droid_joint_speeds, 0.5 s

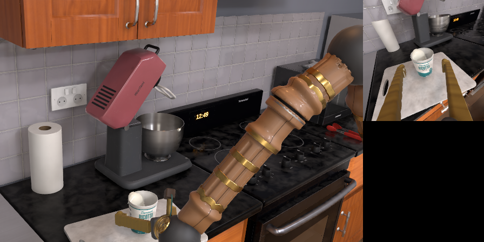R joints -62 26 118 103 -67 141, 614 510 88, 82 -37 -44, -42 -91 0, 136. Camera -184 1186 806, 66 -66 -36, -68 -73 8

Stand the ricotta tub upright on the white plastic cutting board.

[-0.16, -0.15, -0.09, 0.20, -0.17, -0.20, 0.02]
